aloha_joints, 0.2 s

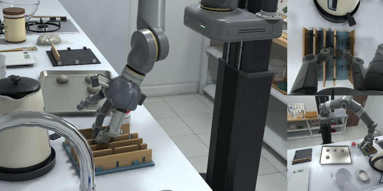R joints -26 65 33 73 123 -60 15, 661 452 55, 45 -8 -89, -3 -100 7, 6, tips 0 -16 176, 30 125 157, 0 13 178, -30 125 157. Torso joints 876. Camera 1006 1550 643, -36 -85 -38, -93 38 4
[-0.449, 1.140, 0.576, 1.267, 2.149, -1.048, 0.260, 0.04, 0.000, -0.016, 0.176, 0.030, 0.125, 0.157, 0.000, 0.013, 0.178, -0.030, 0.125, 0.157, 0.876]

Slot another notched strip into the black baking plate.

[-0.452, 1.148, 0.571, 1.267, 2.140, -1.040, 0.265, 0.04, 0.000, -0.016, 0.176, 0.030, 0.126, 0.157, 0.000, 0.013, 0.178, -0.030, 0.126, 0.157, 0.876]
